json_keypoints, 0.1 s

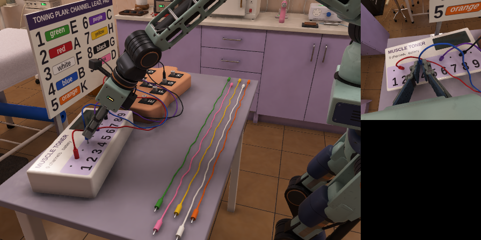R 668 427 116, 56 15 -81, 30 -95 3, 10. Base. Camera 133 965 549, 38 -78 -49, -90 -44 -1
{"arm": {"points": [600.9, 409.2, 213.6, 663.5, 441.8, 115.4, 672.7, 413.0, 116.3]}, "base": [0.0, 0.0, 0.000]}

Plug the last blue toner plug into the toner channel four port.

{"arm": {"points": [601.1, 409.1, 203.7, 665.1, 436.9, 105.6, 671.1, 417.9, 106.2]}, "base": [-0.1, 0.1, 0.000]}
